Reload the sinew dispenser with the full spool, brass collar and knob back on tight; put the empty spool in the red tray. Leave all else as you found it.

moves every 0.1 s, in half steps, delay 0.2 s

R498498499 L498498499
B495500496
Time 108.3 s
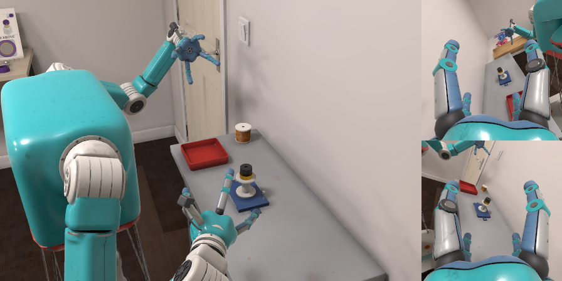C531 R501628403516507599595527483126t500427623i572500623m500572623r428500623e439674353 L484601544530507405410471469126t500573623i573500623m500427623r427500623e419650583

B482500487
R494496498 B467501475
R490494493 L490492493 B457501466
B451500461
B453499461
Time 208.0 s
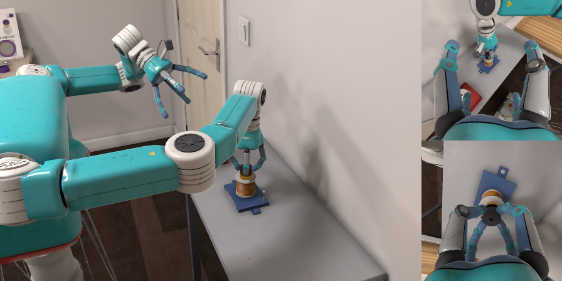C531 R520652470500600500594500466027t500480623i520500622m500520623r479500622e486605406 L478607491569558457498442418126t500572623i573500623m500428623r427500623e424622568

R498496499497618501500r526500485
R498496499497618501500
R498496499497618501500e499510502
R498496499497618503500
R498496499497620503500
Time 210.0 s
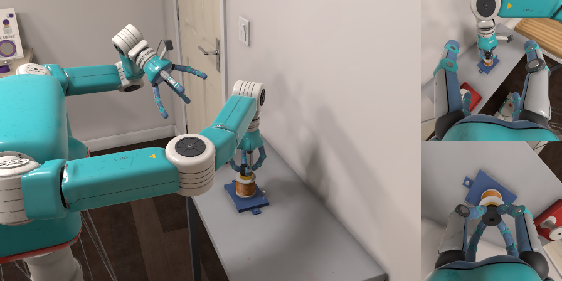C531 R520652470500600499499501600026t500480623i520500622m500520623r480500622e486607406 L478607491569558457498442418126t500572623i573500623m500428623r427500623e424622568

hold
hold
R500496500500496500500t500515493i480500490m500478488r521500489
R500496500501494498500t500505498i493500497m500492497r507500497
R500496500501490498500t500499500i501500500m500501500r499500500
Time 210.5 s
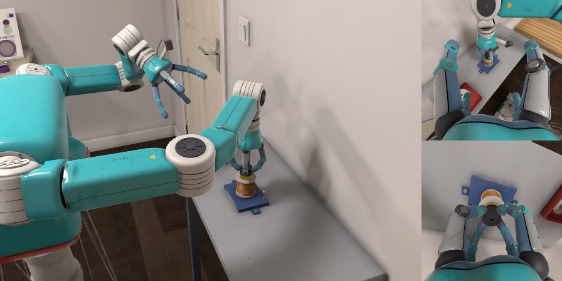C531 R520652470500600500519500598027t500480623i520500622m500520623r480500622e486607407 L478607491569558457498442418126t500572623i573500623m500428623r427500623e424622568

R500496500502480501500t500498500i502500500m500502500r498500500
R500496500503442499500t500497500i503500500m500503500r497500500
R500496500503406499500t500496500i503500500m500504500r496500500
R498496499503390499500t500493500i507500500m500507500r494500501
R498498499503386497500i507500500
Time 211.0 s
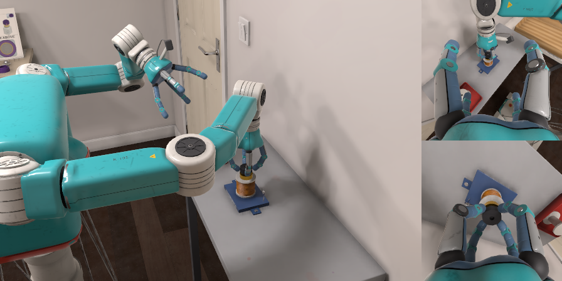C531 R520652470500600500477500597034t500476623i524500623m500524623r476500622e486606406 L478607491569558457498442418126t500572623i573500623m500428623r427500623e424622568

R498498499503386497500t500496500i504500500r496500500e500506496
R498498499502388496500
R498498499501386498500r498500500
R498494499503386499500
R496496498503388497500
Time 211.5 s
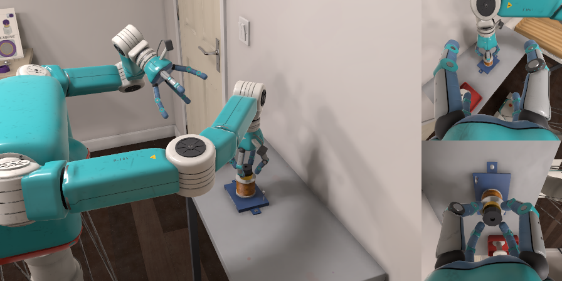C531 R520652470500600500403500525046t500470623i530500623m500529623r471500623e486606407 L478607491569558457498442418126t500572623i573500623m500428623r427500623e424622568

R498498499503388497500
R498498499503388499500
R498496499503386499500
R498496499503386497500
R498498499503386497500
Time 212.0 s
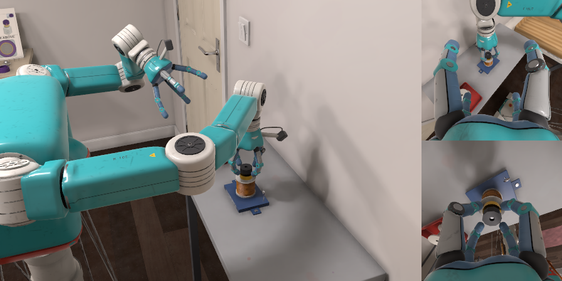C531 R520652470500600500432500427046t500470623i530500623m500530623r470500623e486606406 L478607491569558457498442418126t500572623i573500623m500428623r427500623e424622568

R498498499503386499500
R498496499503388499500
R498496499503386497500
R498498499503388497500
R498498499503386497500
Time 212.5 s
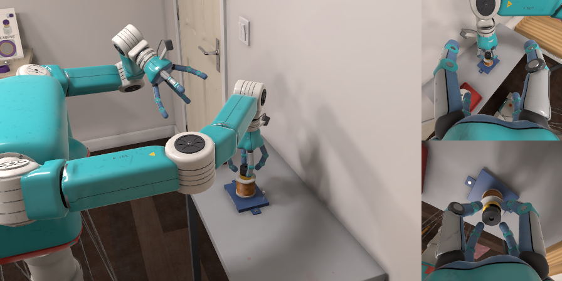C531 R520652470500600500532500405046t500470623i530500623m500530623r470500623e486605406 L478607491569558457498442418126t500572623i573500623m500428623r427500623e424622568

R498496499503386499500
R498496499503388499500
R498496499503386497500
R498496499503388497500
R498498499503386499500
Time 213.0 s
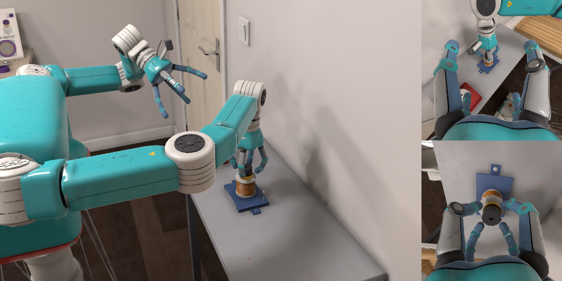C531 R520652470500600500599500483046t500470623i530500623m500530623r470500623e486605406 L478607491569558457498442418126t500572623i573500623m500428623r427500623e424622568

R498498499501386498500
R498496499502396496500
R498496499503434499500
hold
hold
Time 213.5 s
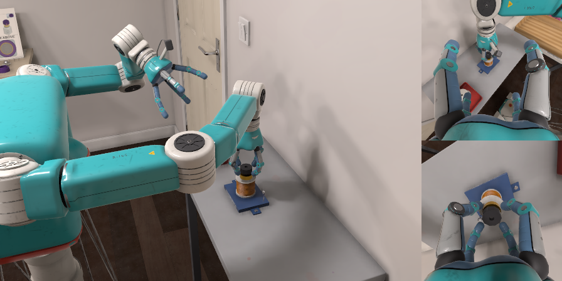C531 R520652470501600500574500567046t500470623i530500623m500530623r470500623e486604406 L478607491569558457498442418126t500572623i573500623m500428623r427500623e424622568

R497498501500500500500
hold
R498496499t500504500i496500500m500496500r504500500
R498496499500502500500t500505500i495500500m500495500r505500500
R498496499498506499500t500505500m500495500
R498496499498508499500t500505500i495500500m500495500r505500500
